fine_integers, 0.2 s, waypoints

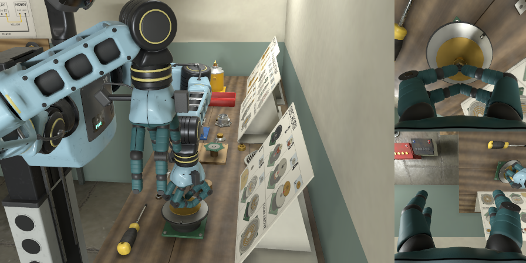R 359 -364 352, 0 0 -100, 0 100 0, 112, tips 19 -66 131, 19 66 131, -19 66 131, -19 -66 131. L 357 -89 68, 0 0 -100, 78 63 0, 3, tips 19 9 107, 19 -11 107, -19 -4 106, -19 5 106. Base. Camera 495 -879 644, -12 90 -41, 99 12 -3
35932,-36396,35158,-12,-31405,-39,11170,1857,-6593,13112,1857,6582,13116,-1857,6580,13117,-1857,-6579,13117,35705,-8930,6841,-13476,-28365,25,336,1855,861,10699,1857,-1095,10673,-1857,-431,10614,-1857,476,10648,0,0,0

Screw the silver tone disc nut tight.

35915,-36374,35169,-12,-31413,-22,11170,1857,-6583,13117,1857,6567,13123,-1857,6567,13123,-1857,-6567,13123,34340,-9300,6641,-22997,-21387,9,0,1855,-590,9449,1857,1003,8630,-1857,1476,8516,-1857,-1522,8501,31,-93,-1
